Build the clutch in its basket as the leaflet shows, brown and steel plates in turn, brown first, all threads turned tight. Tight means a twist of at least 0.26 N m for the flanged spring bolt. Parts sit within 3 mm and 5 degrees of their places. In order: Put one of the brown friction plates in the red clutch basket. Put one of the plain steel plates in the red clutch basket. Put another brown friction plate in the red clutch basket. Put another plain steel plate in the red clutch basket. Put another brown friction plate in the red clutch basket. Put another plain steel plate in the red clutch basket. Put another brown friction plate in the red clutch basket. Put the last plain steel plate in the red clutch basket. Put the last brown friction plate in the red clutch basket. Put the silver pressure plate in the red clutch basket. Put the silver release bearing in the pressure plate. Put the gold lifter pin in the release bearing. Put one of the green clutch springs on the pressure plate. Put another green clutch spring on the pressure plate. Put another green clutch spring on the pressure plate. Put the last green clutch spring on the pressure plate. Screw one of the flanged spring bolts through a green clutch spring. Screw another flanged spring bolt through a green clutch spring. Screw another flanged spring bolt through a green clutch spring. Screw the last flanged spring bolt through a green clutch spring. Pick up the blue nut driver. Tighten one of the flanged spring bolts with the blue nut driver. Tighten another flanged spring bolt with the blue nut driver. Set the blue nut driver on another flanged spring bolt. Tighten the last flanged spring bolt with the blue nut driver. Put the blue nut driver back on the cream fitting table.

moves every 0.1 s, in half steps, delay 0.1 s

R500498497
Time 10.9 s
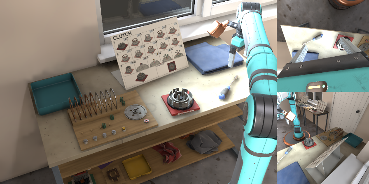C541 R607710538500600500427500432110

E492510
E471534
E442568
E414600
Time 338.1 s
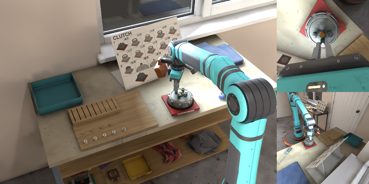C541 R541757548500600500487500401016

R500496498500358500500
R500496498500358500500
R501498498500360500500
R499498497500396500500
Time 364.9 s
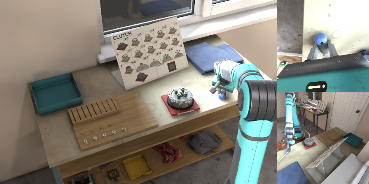C541 R606778560519594528418499557033

R498452497
R489428495498502501500
R468408486494504509500
R445398477487508519500
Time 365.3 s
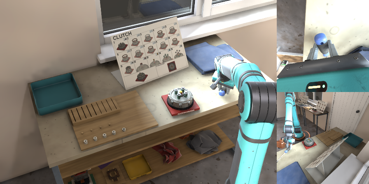C541 R605770559518595527418499557033

R420396466479512529500
R401396463474516536500
R391396460472518542500
R388392459470520545500
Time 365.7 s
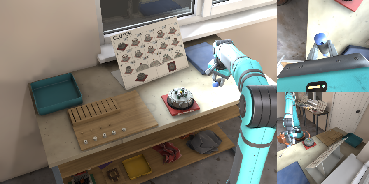C541 R592754554504599515423494564033

R387390460467520550500
R388388462464520552500
R392388466463522554500
R398388469461522554500
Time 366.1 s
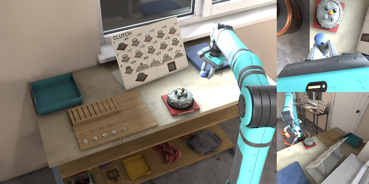C541 R571734547473596495436486576033

R405392470461524556500
R412396473462524557500
R420404474460524558500
R428412477460524558500
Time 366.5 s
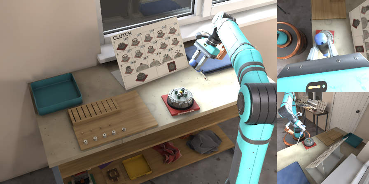C541 R555716543443580481452487587033

R435424478459522557500
R442434478461522557500
R450450480465522550500
R460466482470520544500
